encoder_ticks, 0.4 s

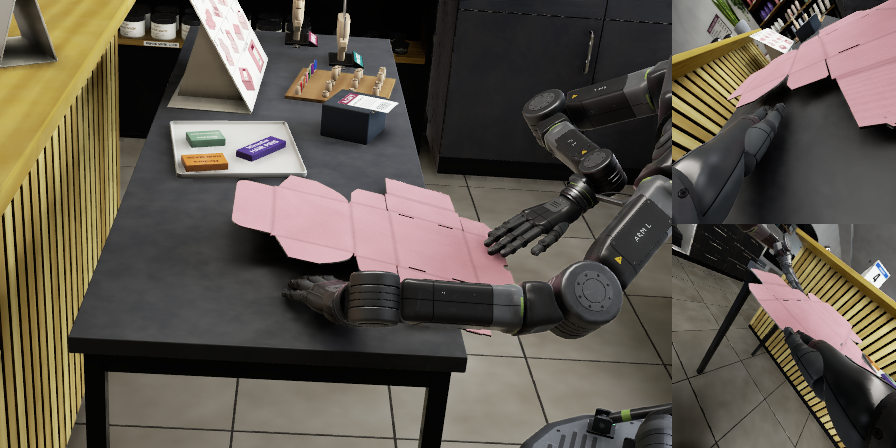R joints 71 17 -106 134 2 -75 75, 286 106 742, 19 23 -95, 59 75 30, 29, tips 56 104 74, 27 144 97, 4 152 104, -18 145 97, -39 121 88. L joints 42 56 -3 52 99 -82 -77, 529 528 762, 20 -22 -96, -65 70 -30, 30, tips 56 -104 74, 27 -143 97, 5 -153 102, -18 -145 97, -39 -120 89. Torso joints 179. Base. Camera 121 1846 1614, 27 -86 -43, -94 -33 7
2860,2238,845,3573,2072,1199,2901,29,56,104,74,27,144,97,4,152,104,-18,145,97,-39,121,88,2524,2680,2016,2645,3177,1116,1173,30,56,-104,74,27,-143,97,5,-153,102,-18,-145,97,-39,-120,89,179,0,0,2048

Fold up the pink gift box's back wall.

2861,2237,846,3573,2075,1198,2901,32,56,104,74,27,144,96,4,157,96,-17,145,98,-40,121,87,2564,2636,2019,2592,3199,1091,1114,29,55,-104,74,26,-143,97,5,-153,102,-18,-145,97,-40,-123,85,179,0,0,2048
